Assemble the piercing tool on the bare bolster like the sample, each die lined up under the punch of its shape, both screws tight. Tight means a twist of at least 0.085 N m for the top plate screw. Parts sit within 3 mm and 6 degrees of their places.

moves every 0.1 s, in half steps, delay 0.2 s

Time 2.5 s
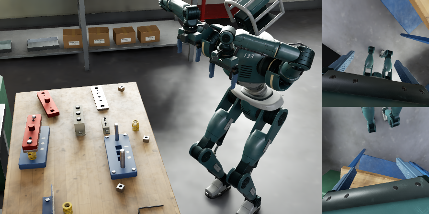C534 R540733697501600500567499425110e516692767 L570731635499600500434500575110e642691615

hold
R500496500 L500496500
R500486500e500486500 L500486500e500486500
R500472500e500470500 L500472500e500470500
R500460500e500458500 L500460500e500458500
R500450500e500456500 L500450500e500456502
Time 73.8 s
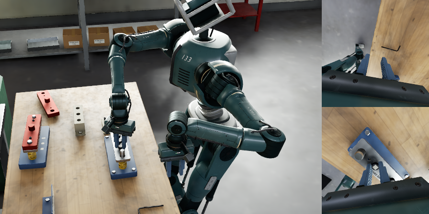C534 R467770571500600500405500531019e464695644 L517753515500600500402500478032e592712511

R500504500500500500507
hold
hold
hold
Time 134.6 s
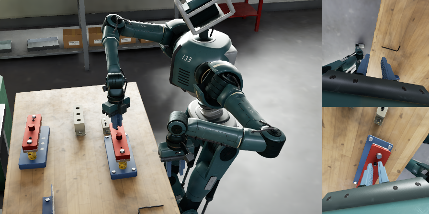C534 R462763595500600501553499584015e454685666 L517753515500600500402500478032e592712511

R500500500500404498500
R500500500500404500500
R500500500500404500500
R500500500500404500500
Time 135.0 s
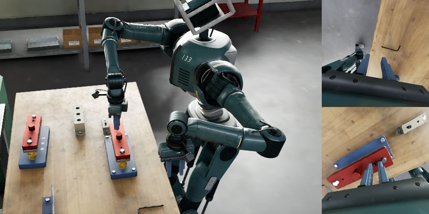C534 R462763595501600500487500599015e453688667 L517753515500600500402500478032e592712511

R498500500500404500500
R500500500500404498500
R500504500500426498500
R500514500500462500500e500502498
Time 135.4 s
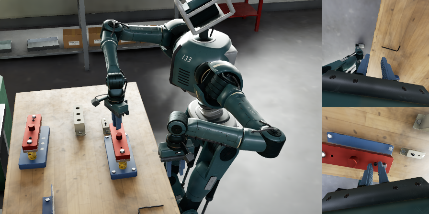C534 R462763595500600501427500568015e452691668 L517753515500600500402500478032e592712511

R500516500e500502498
Re500502498
R500502500
hold
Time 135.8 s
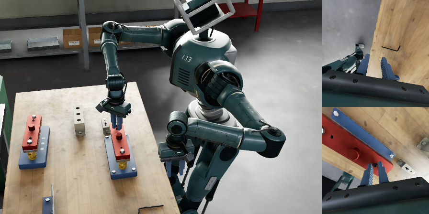C534 R462765595500600500412500547015e452692667 L517753515500600500402500478032e592712511

R502500500500500500485
hold
R500500500
hold
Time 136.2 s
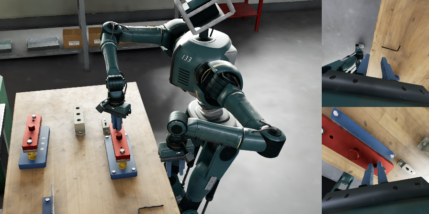C534 R462765595500600501412500547008e452692667 L517753515500600500402500478032e592712511

R500500500500524500500
R500500500500566500500
R500500500500598500500
R500500500500610502500
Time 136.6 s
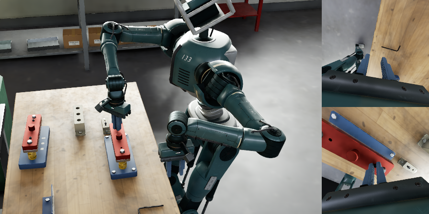C534 R462765595501600500424500565008e452692667 L517753515500600500402500478032e592712511

R500500500500588502500
R500500500500546500500
hold
hold
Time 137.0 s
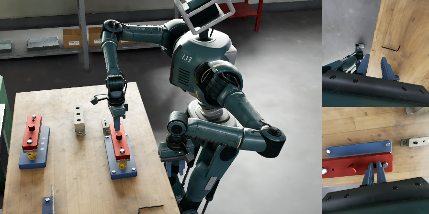C534 R462765595500600500472500596009e452690667 L517753515500600500402500478032e592712511

R500500500500522500500
R500500500500542502500e504486494
R500500500500550502500
R500500500500552500500
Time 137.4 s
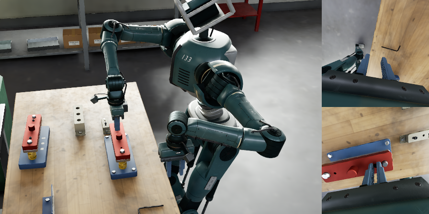C534 R462765595501600500487500599009e453689667 L517753515500600500402500478032e592712511

R500500500500552500500
R500500500502548500500
R500500500502530500500
hold
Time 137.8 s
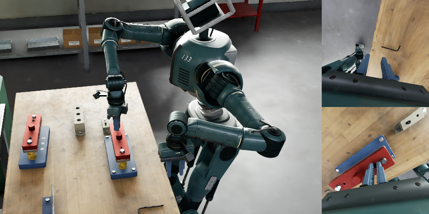C534 R462765595500600500523500597008e453687666 L517753515500600500402500478032e592712511

R500500500
hold
R500500500500504500500
R500500500500520500500
R500500500500540500500
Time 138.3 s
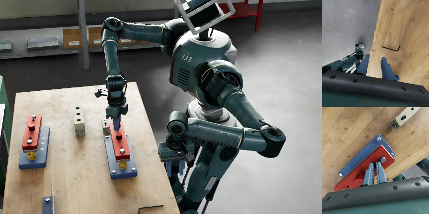C534 R462765595501600501528499596008e453687666 L517753515500600500402500478032e592712511

R500500500500550500500
R500500500500552502500
R500500500500552502500
R500500500500550500500
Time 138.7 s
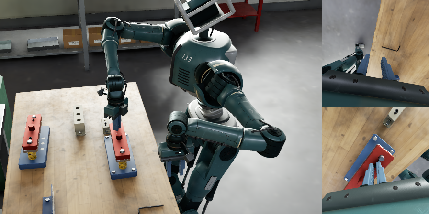C534 R462765595501600501554499584008e454686666 L517753515500600500402500478032e592712511

R500500500500532500500
hold
R500500500500502500500
hold
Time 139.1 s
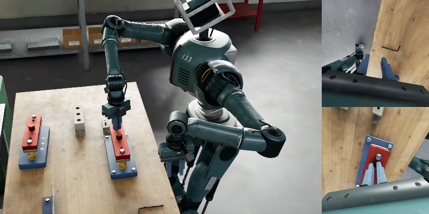C534 R462765595500600500575500566009e454684665 L517753515500600500402500478032e592712511

R500500500500500500510
R500500500500500500505
hold
hold
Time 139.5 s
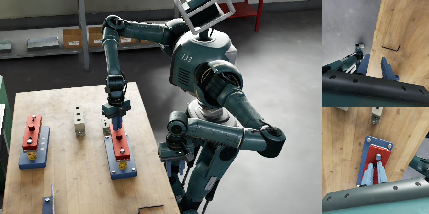C534 R462765595500600500575500566014e454684665 L517753515500600500402500478032e592712511

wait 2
R500490500
R500480500
R498462506500496500500
R493454514500490500510
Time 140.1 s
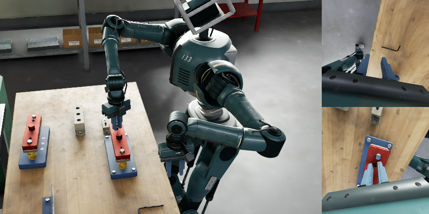C534 R462763595500600500575500566014e454683666 L517753515500600500402500478032e592712511

R486462527500482500500
R483482539500474500500
R478506549500468498500
R478522551500466498500
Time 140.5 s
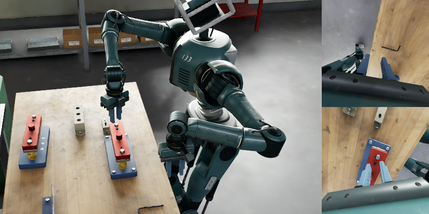C534 R460756600500600500566500575024e453680672 L517753515500600500402500478032e592712511

R476530552500466500500
R476530552500466500500
R478530553502466500500
R478532551502466500500
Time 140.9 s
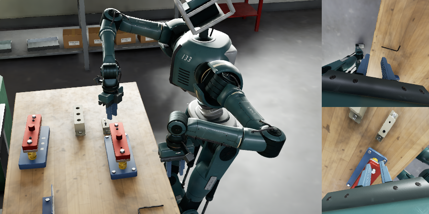C534 R454761611500600500546500589024e450683683 L517753515500600500402500478032e592712511

R478530551500466500500
R476530550500466500500
R478536549500466500500e499512542
R481538543500470500500
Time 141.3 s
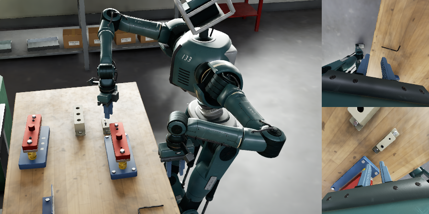C534 R449768622500600500523500597024e449687692 L517753515500600500402500478032e592712511

R486534531500478500500
R493528520500486500500
R495516510
hold
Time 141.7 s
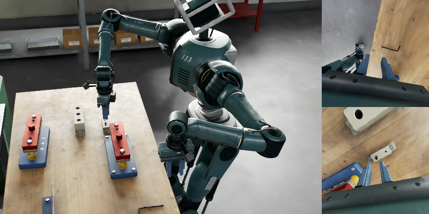C534 R446775628500600500506500600024e449691698 L517753515500600500402500478032e592712511

R500500500
hold
R500502500
R498508500
R498516500
R496528500
